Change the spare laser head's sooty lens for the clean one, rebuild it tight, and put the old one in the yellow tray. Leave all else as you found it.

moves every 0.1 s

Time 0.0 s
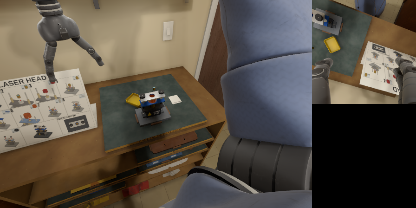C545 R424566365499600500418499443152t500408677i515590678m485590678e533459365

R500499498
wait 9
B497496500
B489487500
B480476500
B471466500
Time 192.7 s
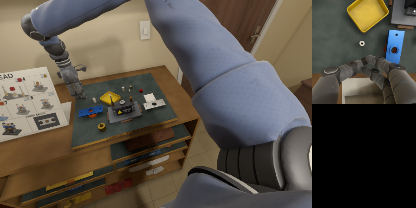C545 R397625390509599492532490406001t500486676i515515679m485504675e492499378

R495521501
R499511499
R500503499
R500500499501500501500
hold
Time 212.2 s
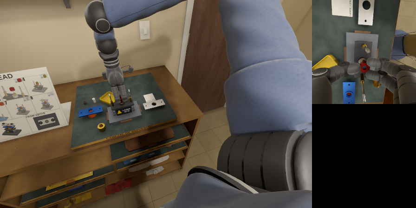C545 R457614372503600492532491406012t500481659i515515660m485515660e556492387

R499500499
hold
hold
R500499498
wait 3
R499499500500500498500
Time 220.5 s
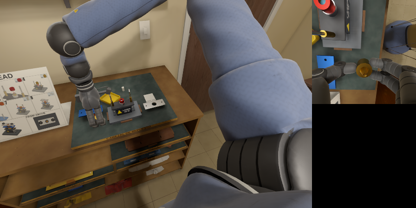C545 R436619346501600496532496405025t500473658i515520660m485522660e528493387

R513446515t500509496i500492497m500492497e533472490
R517450520e537478492
R523458527i500492496e541483493
R527467533e541489494
R531485537e541500499
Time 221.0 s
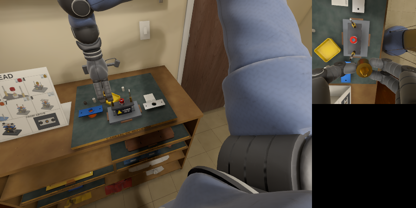C545 R448597361500600496532496405025t500474658i515520660m485521660e549482382

R531502537e536510503
R524520528e523518508
R513532516e508521510
R505529506
R501520500
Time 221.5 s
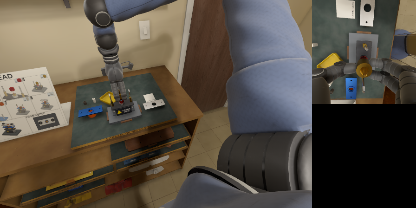C545 R457609372501600495532495405025t500474658i515520660m485521660e559489385

R500510498
R500505498
R500502498
hold
R499499499
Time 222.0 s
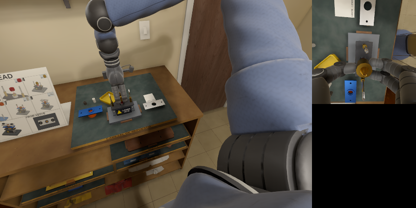C545 R457612372501600496532496405025t500474658i515520660m485521660e558491386

hold
hold
hold
R500499498499500500500
hold
R500502498499500499500
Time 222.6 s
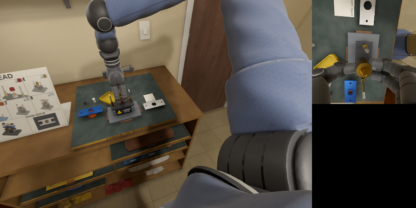C545 R457612372501600495532495405025t500474658i515520660m485521660e558492387

R500504498
R499505498500500500500
R499505499
R500505499
R500505498
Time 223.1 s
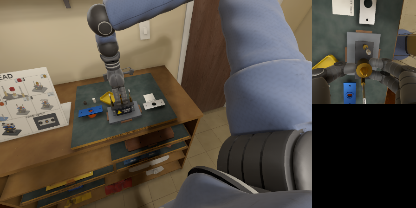C545 R457616372502600494532494405025t500474658i515520660m485521660e557494387

R500504498
R500503498
R500502499
R500503499
hold
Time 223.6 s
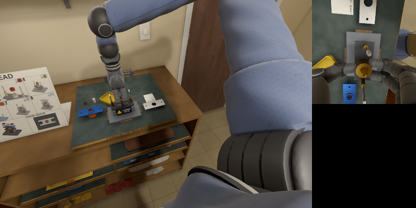C545 R457617372501600494532494405025t500473658i515520659m485521660e557495388

hold
R500499498
R500496498e502497499
R500496499
R500496498
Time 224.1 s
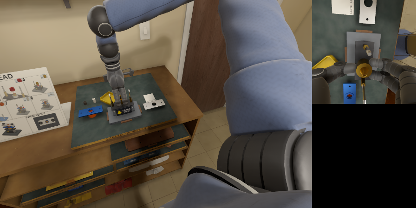C545 R457617372502600494532494405025t500474658i515520660m485521660e557494388

R500497498
hold
R500498499
hold
hold
R500499498499500499500
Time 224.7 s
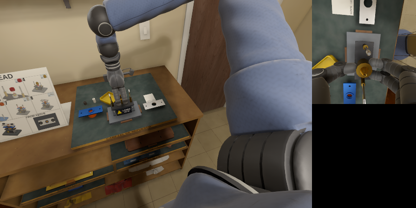C545 R457616372502600494532494405025t500474658i515520660m485521660e557494387

R500499498499500498500
R500500498
R500500499500498499500t500508497i500493497m500492496
R500501499500487500500
R500501499500479500500
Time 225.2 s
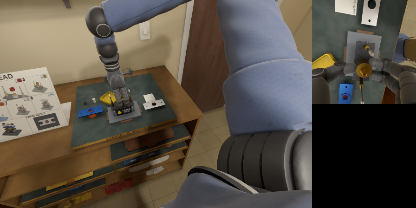C545 R458617372504600494544492410025t500473658i515520660m485521660e555494388

R499500498500495500500e499500500
R499499498500519500500e505504501
R500499498500531500500
R500499499500528500500
R500500499500505500500
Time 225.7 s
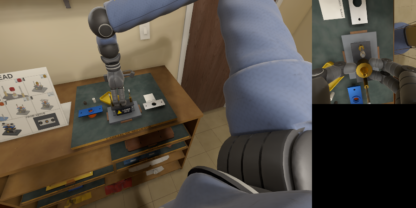C545 R457618372502600492514492401025t500473658i515520660m485521660e557496388

R499500499500483500500
R499500498500483500500
hold
hold
R500499499501499500500
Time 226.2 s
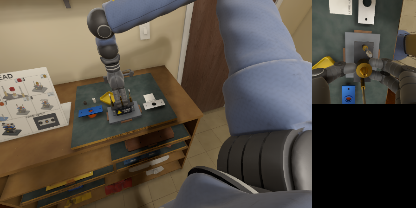C545 R457618372503600493532492405025t500473658i515520660m485521660e556495388

R500500498501498500500
R499500498e498500500
R499501498500503500500e500501500
R500501498500520500500e506507502
R500501498500538500500
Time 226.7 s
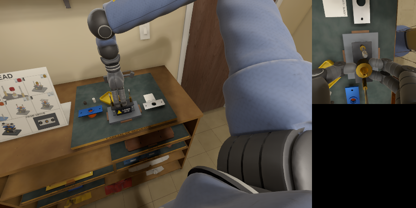C545 R457618372502600493514492401024t500473658i515520659m485521660e556495388

R500501499500547500500e514515505
R500501499500548500500
R499501498500533500500
R499501499500514500500
hold
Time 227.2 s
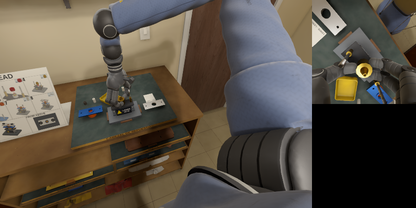C545 R457619372498600492459492409025t500473658i515520659m485521660e561500390

hold
R499500499500499500500t500507498i500494498
Rt500503499i500497499m500497499
R500501499501498500500t500499500i500501500m500501500
R500500499501495500500t500498500i500502500m500502500
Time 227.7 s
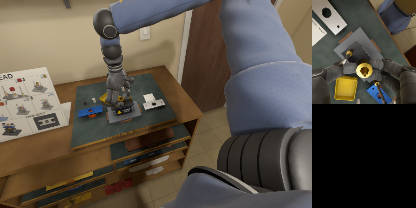C545 R457619372498600493461492408027t500473658i515521660m485522660e561500390

R499499498504478500500t500497500i500503500m500503500e493493498
R499498499506460500500
R499497498505451500500t500499500m500501500e491486495
R500498498503450500500t500501500
R500498499502451501500
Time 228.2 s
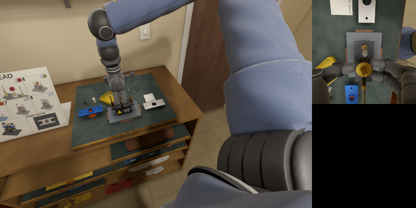C545 R457618372500600500537500407031t500471658i515524660m485524660e557494388

R501498499501452501500i500502500m500501500e500494497
R500499499500453500500
R499498498500453500500
R500499498500468500500t500501500m500501500e499497498
hold
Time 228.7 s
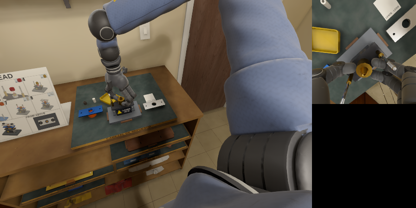C545 R457619372500600500590500456031t500472658i515526660m485526660e556491386

hold
R499498498500500500500
Rt500501500
Ri500498500m500498500
R500499499i500495500m500495500
R500499499500501500500
R500499498500502500500i500495500m500495500
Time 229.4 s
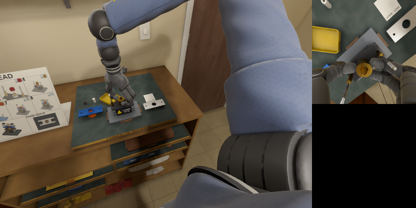C545 R457618372500600500589500455028t500472658i515522660m485523660e556491386

R500499498500503500500t500501500i500499500m500499500
R500499499501518500500t500505498i500498498m500497498
R499499499501536500500t500508497i500496498m500496498
R500499499500545500500e503509504
R500499499500547500500t500508497i500494497m500494497
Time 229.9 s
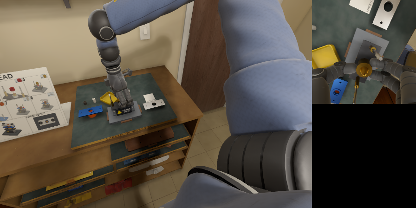C545 R457619372500600500553500415026t500474658i515522660m485522660e557493387

R500499499500548500500i500493497m500493497e503508503
R500499499501548500500
R500499499501548500500
R500499499500548500500e503508503
R500499499500539500500
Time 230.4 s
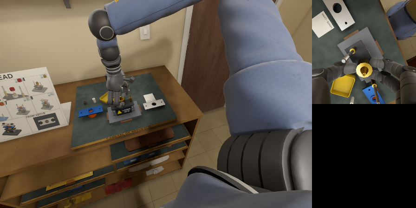C545 R457619372500600500468499405026t500474658i515522660m485522660e558497389

R500499499501520500500
hold
hold
R500499499500499500500t500506497i500494497m500494497
R500499499500498500500t500502499i500498499m500498499
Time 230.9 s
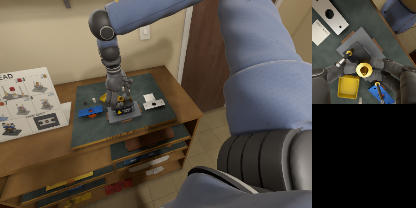C545 R457619372499600500459500409026t500474658i515522660m485522660e558497389

Rt500499500i500501500m500501500
R500499499501495500500t500498500i500502500m500502500
R500499498501479500500t500498500i500502500m500502500
R500499498500462499500t500498500e499496499
R499498499500454499500t500499500m500501500
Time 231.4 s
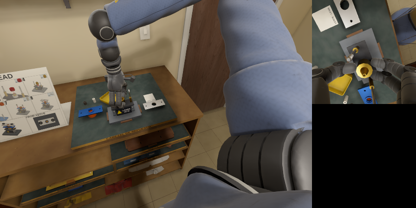C545 R457619372500600500498500400031t500471658i515524660m485525660e557496389

R499498499500452500500t500501500i500502500m500502500e499494497
R499498498500452500500t500501500
R500498498500452500500e500495498
R500499498500453500500
R499499498500453500500e500495498
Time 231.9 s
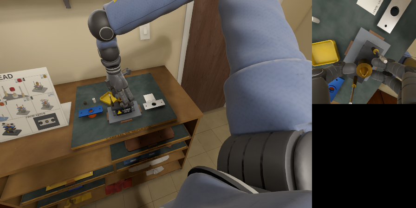C545 R457619372500600500577500436032t500472658i515526660m485526660e556493387

R499499498500465500500
R500498499500484500500
hold
hold
Ri500499500m500499500
R500499498500501500500i500495500m500495500
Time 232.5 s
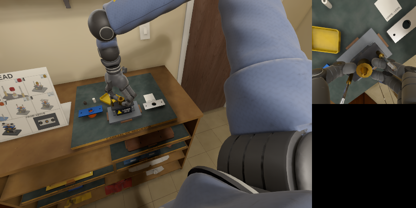C545 R457619372500600500590500456032t500472658i515526660m485526660e556491386

R500499498500502500500
Ri500495500m500495500
R500498499500505500500i500495500m500499500
R499498499500521500500t500503499i500499499m500498499e502504502
R499499499500538500500t500506498i500497498m500496498
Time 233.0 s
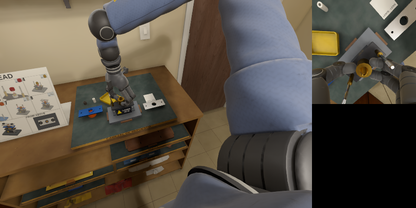C545 R457619372500600500582500443027t500472658i515521661m485522661e556492387

R499499498501547500500t500509497i500495497m500493497e501507503
R500499498501548500500i500493496m500492496
R499498498500547500500t500508497i500493497
R500498499500548500500t500509496i500492496m500491496e503508503
R499498499501548500500
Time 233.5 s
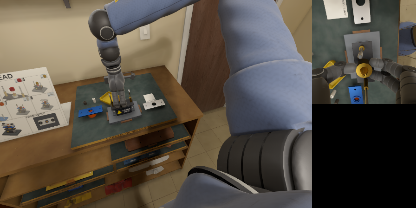C545 R457619372500600500508500400025t500474658i515521660m485522660e557495388

R499498499501548500500e502507503
R499499499500536500500
R499499499500516500500
hold
hold
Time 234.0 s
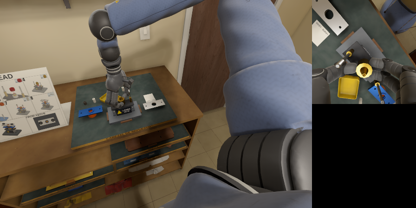C545 R457619372499600500458499409025t500474658i515521660m485522660e558498389

Rt500506498i500494498m500493498
R499498499501498500500t500502499i500498499m500498499
Rt500499500i500501500m500501500
R499499499500495499500t500498500i500502500m500502500
R499499499500478499500t500498500i500503500m500503500
R499499499500461500500e500495498
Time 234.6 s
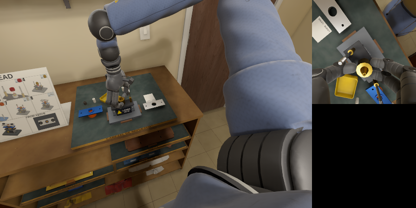C545 R457619372500600500472500404029t500472658i515524660m485524661e557497389

R500499499500453500500t500499500
R500498498500452500500t500501500i500502500m500501500
R500498498500452500500t500501500e500496498
R500499499500453500500
R500499499500453500500e499494497
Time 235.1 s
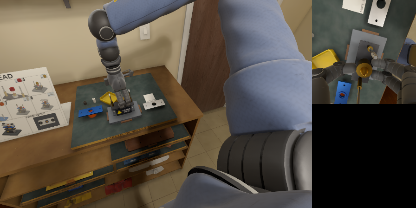C545 R457619372500600500557500418031t500472658i515526660m485526661e557494388

R499499498500452500500
R499498498500464500500
R500498498500484500500
hold
hold
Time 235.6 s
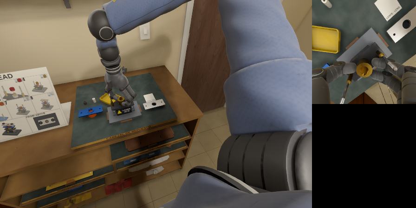C545 R457619372500600500590500456031t500472658i515526660m485526661e556492387

Ri500499499m500498499
R500499499500501500500i500494499m500494499
R500499499500502500500i500495500
Ri500495500m500495500
R500498499501505500500t500501500i500501500m500499500
R500498499501521500500t500504499i500498499m500498499e502502501
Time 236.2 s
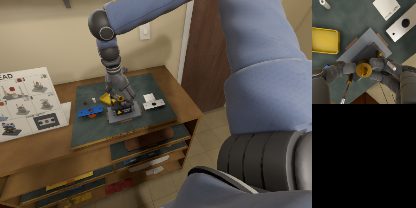C545 R457618372500600500588500452027t500472659i515522660m485522661e556492387

R500499499500538500500t500508497i500496497m500495497
R500499499500546500500t500510496i500493497m500493496e503507503
R500499499500548500500t500508496
R500498498501548500500t500509497i500493498m500491497
R500498498501548500500e503508503
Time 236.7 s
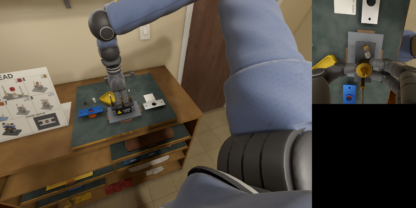C545 R457619372500600500534500406025t500474658i515521659m485522660e557495388

R500499499500548500500t500509496m500491496
R500499499500548500500e504508503
R500499499501536500500
R500499499501516500500
hold
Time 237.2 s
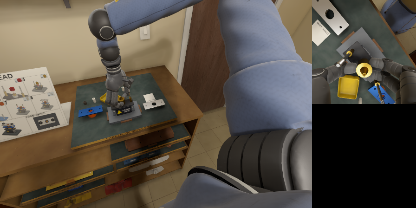C545 R457618372500600500458500409025t500475658i515521660m485522660e558497389

hold
Rt500506497i500495498m500493497
R500499499501498500500t500502499i500498499m500498499
R500499499501497500500t500499500i500501500m500501500
R500499499500494500500t500498500i500502500m500502500
R499499499500479500500t500497500i500503500m500503500
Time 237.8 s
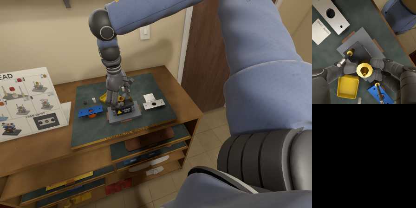C545 R457618372499600500462500407027t500473659i515523660m485523661e558497389

R499499499500462500500e498495498
R500499498500453500500
R500498498501452500500t500501500
R499498498501453500500t500501500i500501500m500501500e499494498
R499498499500452500500
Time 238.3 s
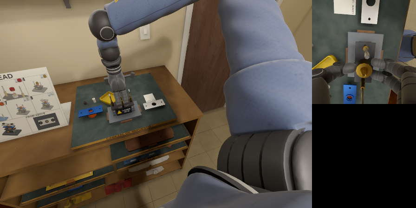C545 R457619372500600500541500409031t500472658i515525660m485526661e557494388

R499499499500452500500i500501500e499495498
R500499498500452500500
R500498498500465500500
R500498499500485500500
R500499499500497500500
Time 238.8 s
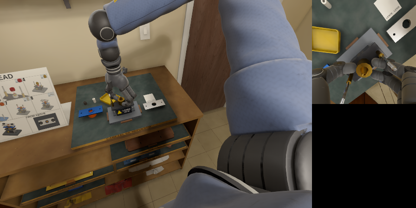C545 R457619372500600500589500455032t500472659i515526660m485526661e556492387

hold
Rt500501500i500499500m500498499
Ri500495500m500494499
R500498498500501500500
R500498498500502500500i500495500m500495500
R500499499501502500500i500495500m500501500
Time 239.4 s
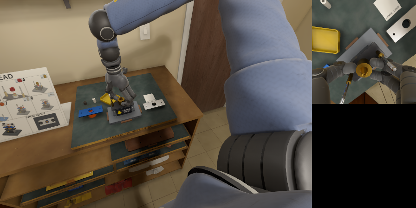C545 R457619372500600500589500454027t500472659i515521660m485522660e557492387

R500499499501514500500i500499500m500499500e500501500
R499499498500533500500t500504498i500498498m500497498
R499499498500544500500t500508496i500496497m500493497e502508503
R500499499500547500500t500510496i500493497m500492497
R500498499500547500500i500493497m500492497e503508503
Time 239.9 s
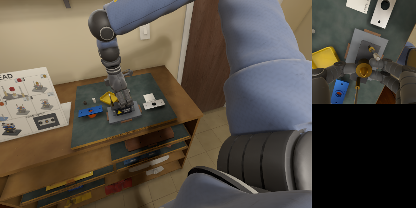C545 R457619372500600500548500413025t500474658i515521660m485522660e557494388

R500498499500548500500i500492497m500491497
R500498498501548500500e502508503
R500499499501547500500
R500499499500542500500e502507503
R500499499500524500500
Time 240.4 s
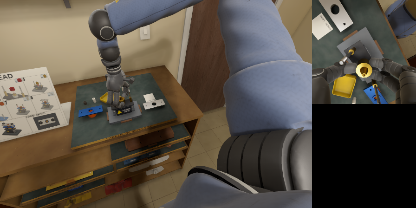C545 R457619372500600500464499407025t500474658i515521660m485522660e558497389

hold
hold
Rm500492497
R500499499501499500500t500504499i500497499m500496499
R500499499501498500500t500499500i500501500m500501500
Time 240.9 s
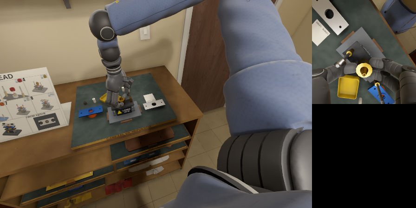C545 R457619372499600500459500409025t500474659i515521660m485522661e558498389

R500499499500495499500t500498500i500502500m500502500
R500499499500479499500t500497500i500503500m500503500
R499499499500462500500t500497500e500497498
R499498498500453500500t500499500i500502500m500502500
R500498498500452500500e500495498
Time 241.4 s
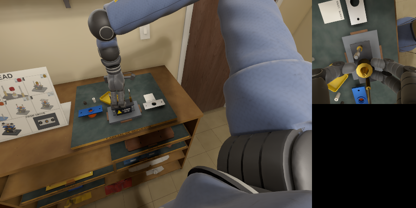C545 R457619372500600500516500401032t500471659i515525661m485525661e557495388

R499498498500452500500t500501500i500502500m500501500
R499499498500453500500t500501500e500494498
R500499499500453500500t500501500
R500498499500453500500t500501500m500500499e501495498
R500498498500464500500
